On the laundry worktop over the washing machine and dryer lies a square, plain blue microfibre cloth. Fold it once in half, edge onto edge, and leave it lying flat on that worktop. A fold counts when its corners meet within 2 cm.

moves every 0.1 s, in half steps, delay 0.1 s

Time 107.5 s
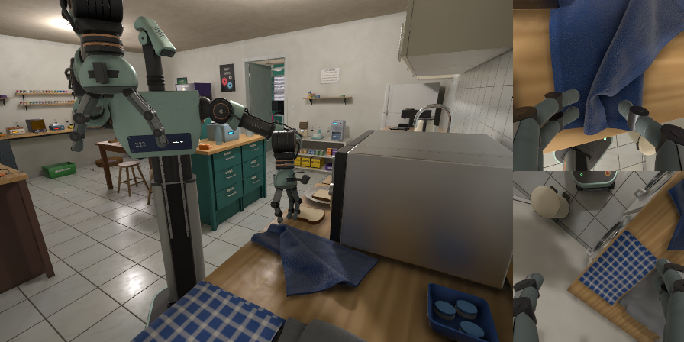C516 R436516368500600500597500523126t500425646i512574647m488574647e390484428 L520586428500596471434478428046t500532646i512469647m488469647e530548522

L490490436496502501500
L487500425495502504500
L489502414494500502500
L491504404
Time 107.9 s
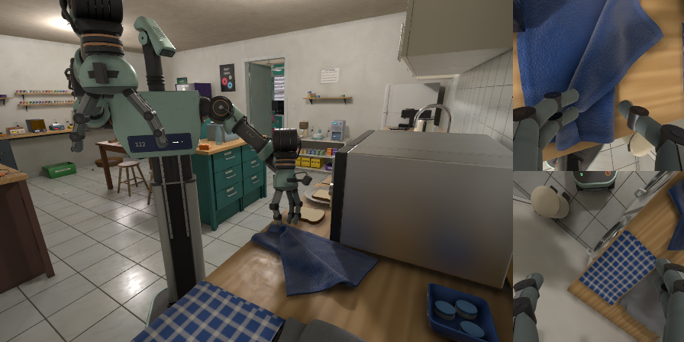C516 R436517368500600500597500523126t500425646i512574647m488574647e390484428 L518585412498595468434474429046t500532646i512469647m488469647e515567502

L495506399506498495500
L498506400518498491500
L499508404523498488500
L505508412525496487500
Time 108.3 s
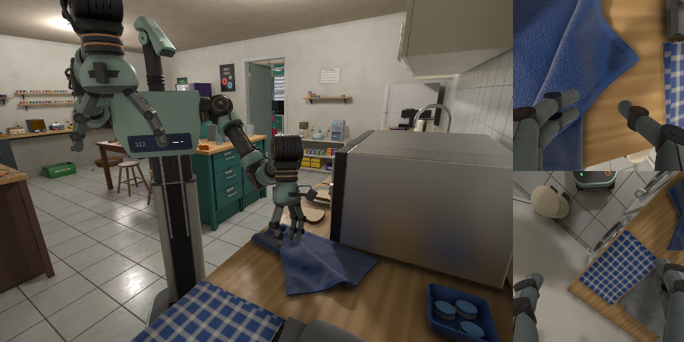C516 R436517368500600500597500523126t500425646i512574647m488574647e390484428 L517588391502598478434485427046t500532646i512469647m488469647e497567472

L508506427523496488500
L508504440519498489500
L508506447516498491500
L506512458511498492500
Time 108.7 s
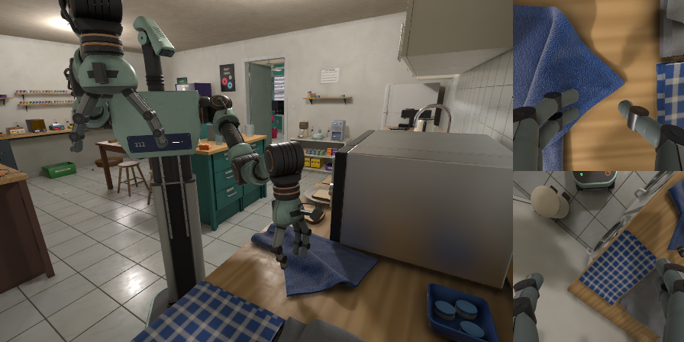C516 R436516368500600500597500523126t500425646i512574647m488574647e390484428 L519589376509599494434501425046t500532646i512469647m488469647e488553453

L504520475508498494500
L501518492
L500506500
hold
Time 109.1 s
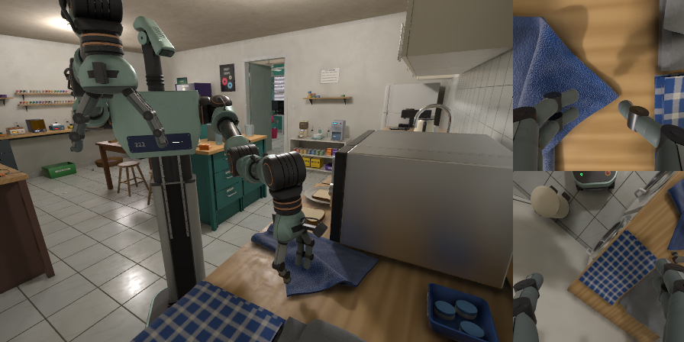C516 R436516368500600500597500523126t500425646i512574647m488574647e390484428 L519593373511599498435506424046t500532646i512469647m488469647e487547449

L498498504
hold
L498508504499502498500
L501520504
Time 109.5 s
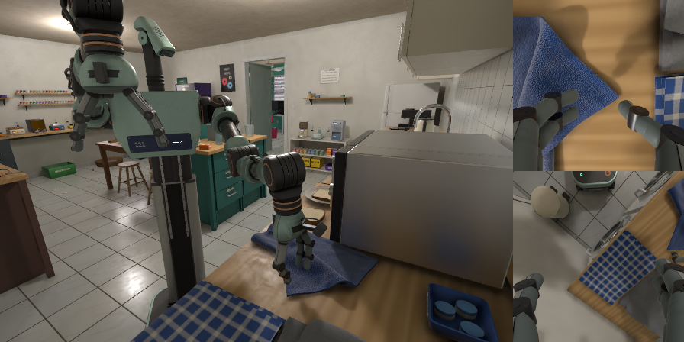C516 R436516368500600500597500523126t500425646i512574647m488574647e390484428 L520594373512599497435505425046t500532646i512469647m488469647e487548449

L500532507500504500500
L500536507500504500500
L499532506500504500500
L498520504t500498500i500502500m500502500
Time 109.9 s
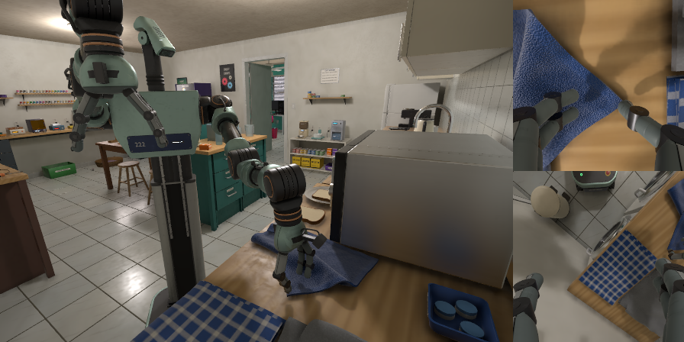C516 R436516368500600500597500523126t500425646i512574647m488574647e390484428 L520601373512599497433506426046t500532646i512469647m488469647e487550451

L499510506t500495500i500505500m500505500
L500502507t500495500i500505500
L502500509t500494500i500505500m500505500
L502500509t500494500i500505500m500505500
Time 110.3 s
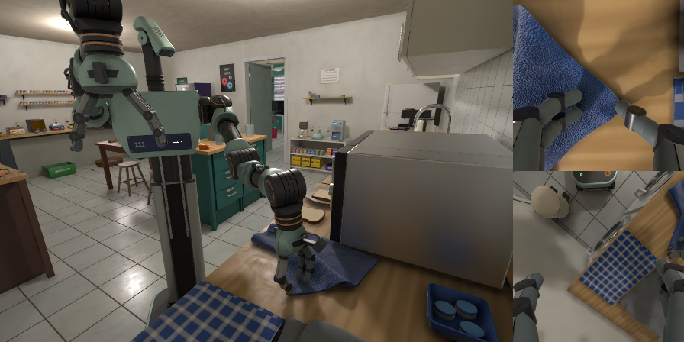C516 R436516368500600500597500523126t500425646i512574647m488574647e390484428 L520602374512599496432505427038t500528646i512473647m488473647e487551451

L503500508t500494500i500505500m500505500
L503500508t500495500i500505500m500505500
L502500509t500495500i500505500m500506500
L500500507t500495500i500505500m500505500
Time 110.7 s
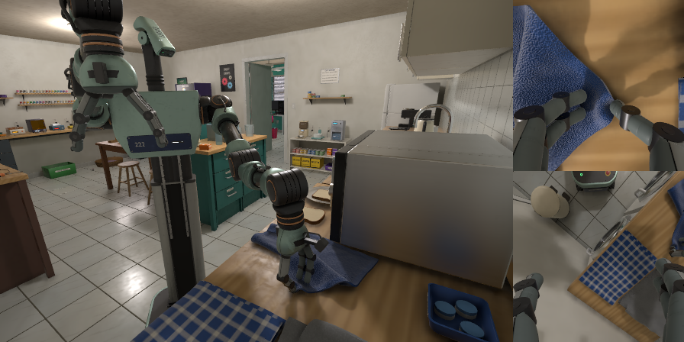C516 R436516368500600500597500523126t500425646i512574647m488574647e390484428 L522602375512599497432505427024t500521646i512480647m488479647e488552452

L500500507t500495500i500505500m500505500
L500500507t500495500i500505500m500506500
L502500509t500495500i500506500m500506500
L503500508t500495500i500506500m500506500
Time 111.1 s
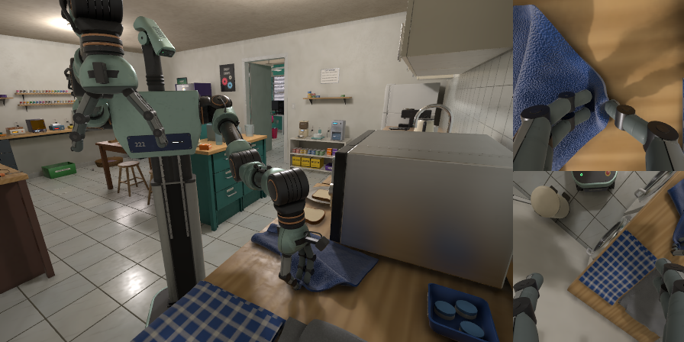C516 R436516368500600500597500523126t500425646i512574647m488574647e390484428 L522603376512599497432505427013t500515645i512486647m488485647e488552453

L503500508t500495500i500506500m500506500
L500498507t500495500i500506500m500506500
L500500507t500495500i500506500m500506500
L502500506t500495500i500506500m500506500
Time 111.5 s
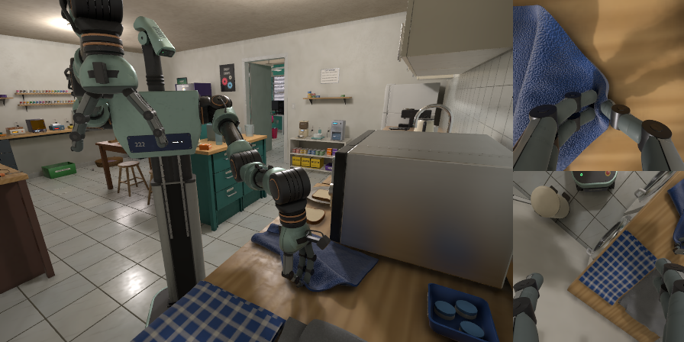C516 R436516368500600500597500523126t500425646i512574647m488574647e390484428 L523602377512599497432505427003t500510646i512491648m488490647e489553453

L503500508i500507499m500507499
L502500509t500499499i500508499m500507499
Lm500508499
Lt500492497i500506497m500505498
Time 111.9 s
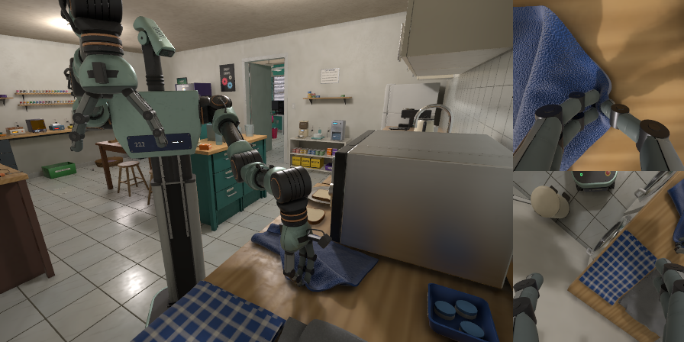C516 R436516368500600500597500523126t500425646i512574647m488574647e390484428 L524602378512599497432505427001t500513647i512494649m488494648e489554454

Lt500488496i500507496m500506497
L497500502t500485494i500509495m500507495
L501488504499500498500m500508496
L505474506496500498500
L508464507494500499500
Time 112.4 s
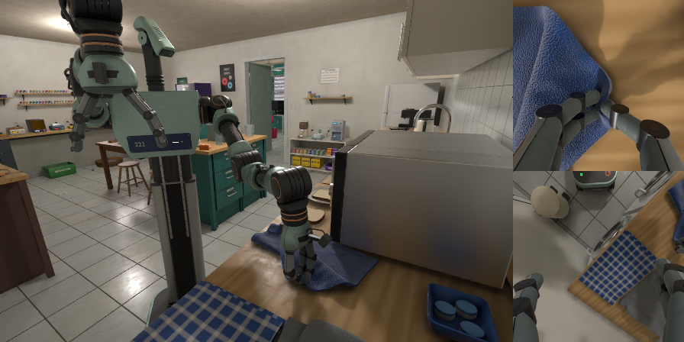C516 R436517368500600500597500523126t500425646i512574647m488574647e390484428 L524601378512599496432505427000t500511647i512494648m488494647e490554455

L506460508494500499500
L505468506
hold
hold
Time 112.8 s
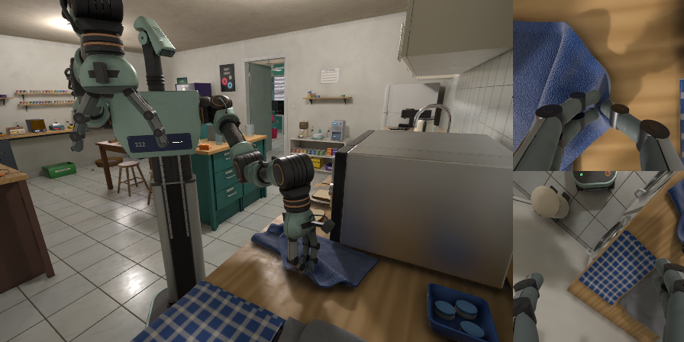C516 R436516368500600500597500523126t500425646i512574647m488574647e390484428 L526595379512599493432503426000t500511647i512494648m488494647e491555456

hold
L506488508506508498500
L516478515510518497500
L524472519512526496500
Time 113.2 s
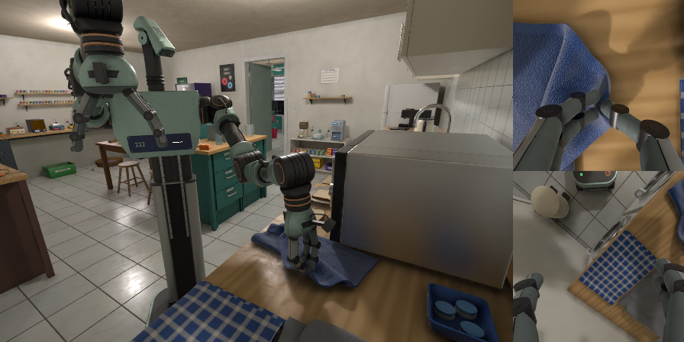C516 R436516368500600500597500523126t500425646i512574647m488574647e390484428 L528593379513599495430506429000t500511647i512494648m488494647e492553455

L527474523514530495500
L529476523515532494500
L529478523517532493500
L530480520515532494500
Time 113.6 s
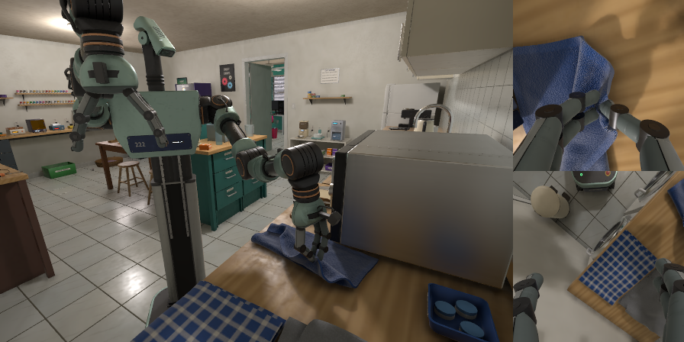C516 R436516368500600500597500523126t500425646i512574647m488574647e390484428 L534589384517599502416515448000t500510646i512494648m488494647e495550454

L530484520515532494500
L531490519514532492500
L531494519513532490500
L533496518512532489500
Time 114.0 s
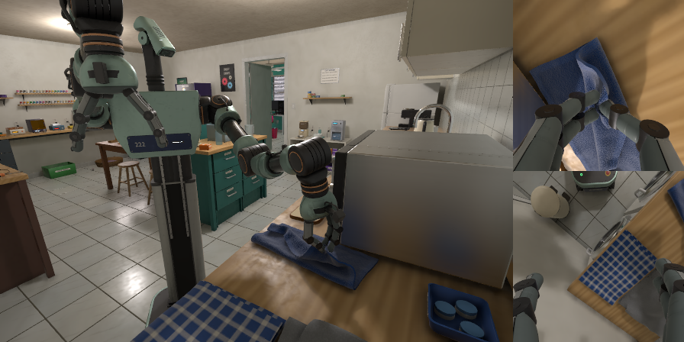C516 R436516368500600500597500523126t500425646i512574647m488574647e390484428 L540586387522597508408523468000t500510646i512494648m488494647e496548454

L533500518512532489500
L532506516512530489500
L533508518512530486500
L533510518514530485500
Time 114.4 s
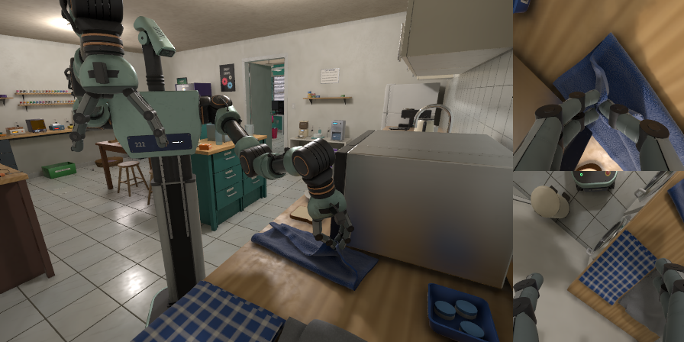C516 R436516368500600500597500523126t500425646i512574647m488574647e390484428 L550587391533594510406534495000t500510646i512494648m488494647e498550456

L535512517514530485500
L533516515515528487500
L536520515514526485500
L533530515511524484500
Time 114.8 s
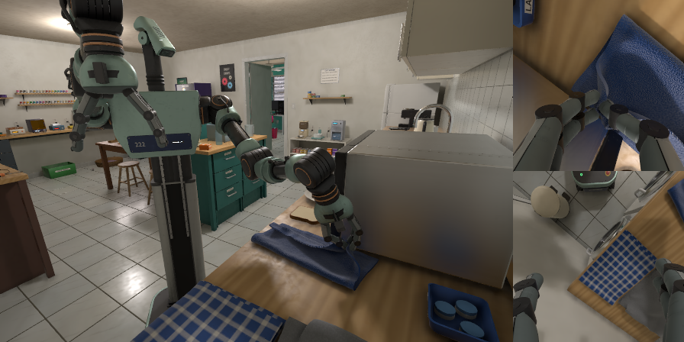C516 R436516368500600500597500523126t500425646i512574647m488574647e390484428 L558591394545588511412543519000t500509646i512494648m488494647e498553459

L531540515507520485500
L520536510500512490500
L508526507498506494500
L501512504
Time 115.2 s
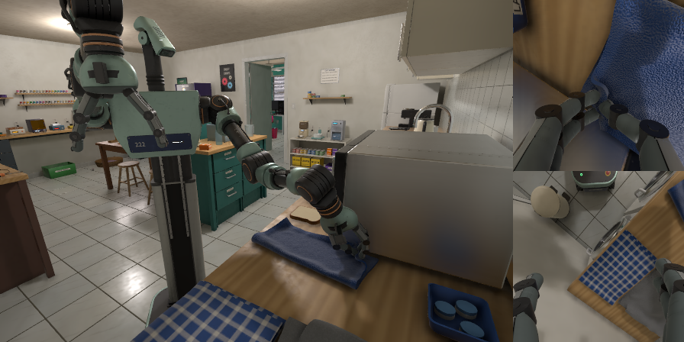C516 R436516368500600500597500523126t500425646i512574647m488574647e390484428 L564598396553584509418549531000t500509646i512494648m488494647e498557462

hold
hold
hold
L501492502i500510495m500508496
L506486501t500496497i500502497m500501498
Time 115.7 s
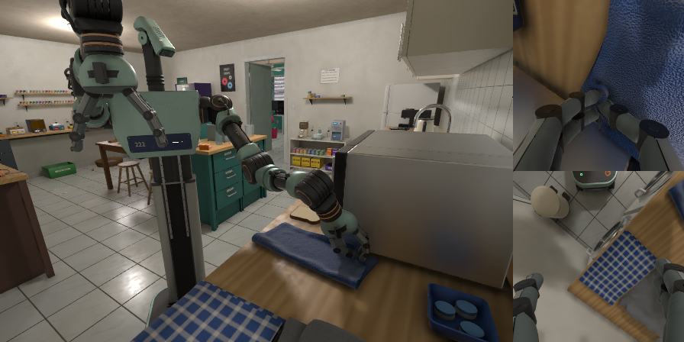C516 R436516368500600500597500523126t500425646i512574647m488574647e390484428 L564600396554583508419550531000t500509646i512494648m488494647e498558463

L507484500t500510500i500489499m500488500
L506482501t500519500i500483499m500482500
L503476500t500520500i500480499m500479499
L498470501498500501500t500513500i500486500m500486500
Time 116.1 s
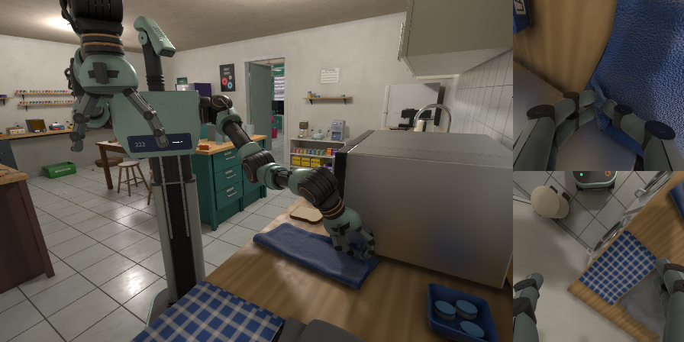C516 R436516368500600500597500523126t500425646i512574647m488574647e390484428 L566597395554583508419550531022t500521646i512482647m488482647e500556462

L497462502t500505500m500493500
L494456502t500502500i500496500m500497500
L486446495502504503500t500507500i500492500m500492500
L478440487503510508500m500493500
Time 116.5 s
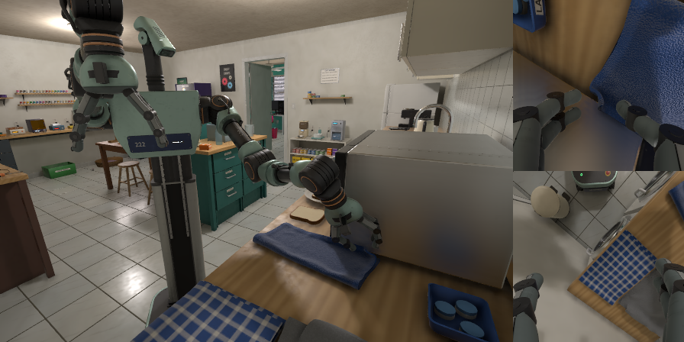C516 R436516368500600500597500523126t500425646i512574647m488574647e390484428 L566589395554584507419549532042t500530646i512471647m488471647e500554461

L474452485502510509500
L475466486503510508500
L484482495
hold
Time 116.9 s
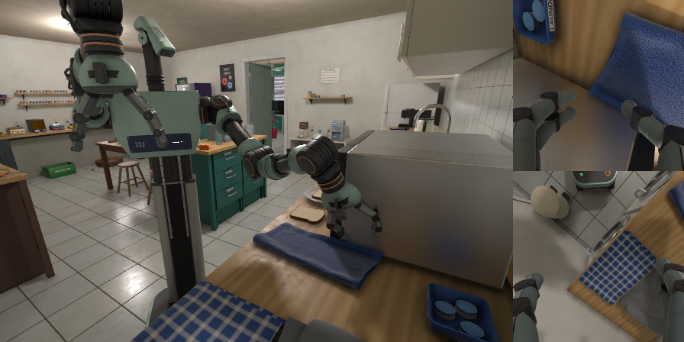C516 R436516368500600500597500523126t500425646i512574647m488574647e390484428 L562581392550587505419544538054t500536646i512465647m488465647e500551459

hold
hold
hold
L482504509496502505500t500496500i500504500m500504500
L462512516492504509500t500497500i500502500m500502500
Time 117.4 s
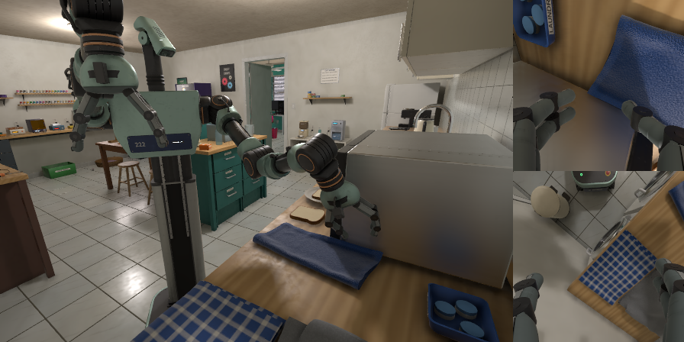C516 R436516368500600500597500523126t500425646i512574647m488574647e390484428 L561580392549587506419544539054t500536646i512465647m488465647e500551459

L440524527486508515500t500497500i500503500m500503500
L425534533483510520500t500497500i500502500m500502500
L428542533484510519500t500494499i500505499m500505499
L442548526487508517500t500498500i500502500m500502500
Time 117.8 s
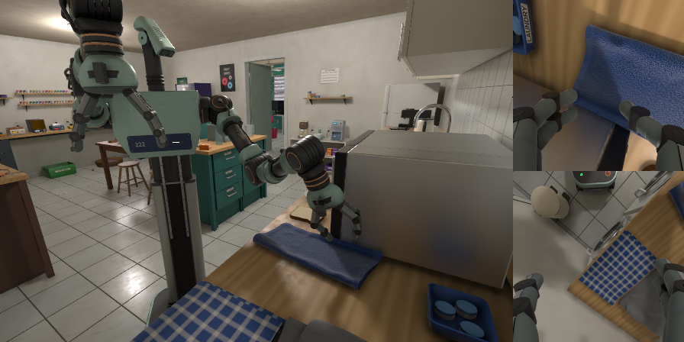C516 R436516368500600500597500523126t500425646i512574647m488574647e390484428 L550586396540592495417539539048t500533646i512468647m488468647e500562469

L468548514t500501500i500500501m500500501
L488544504498500504500i500499500m500499500
L496534501i500499500
L497520500
